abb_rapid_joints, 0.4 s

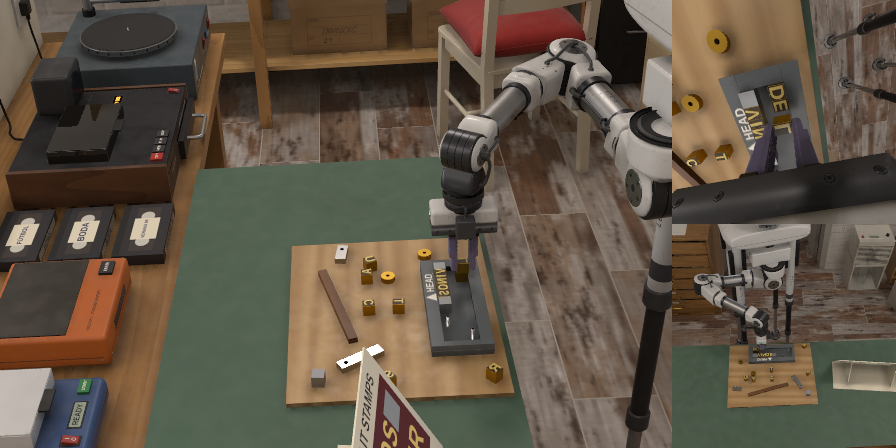R joints 96 97 -85 138 -81 89 147, 528 -141 75, -1 0 -100, -97 25 1, 20. Torso joints 625. Base. Camera 1080 1266 1150, -19 -81 -55, -96 26 -5
MoveAbsJ [95.6,96.9,-84.5,137.8,-81.0,88.8,146.8], vmax, fine, tool0;
g_MoveTo 20.2;
Set_torso [624.9];
Set_base [0.0,0.0,0.0];

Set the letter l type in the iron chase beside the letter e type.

MoveAbsJ [95.5,96.4,-85.9,137.9,-82.4,88.2,146.8], vmax, fine, tool0;
g_MoveTo 0.2;
Set_base [0.0,0.1,0.0];
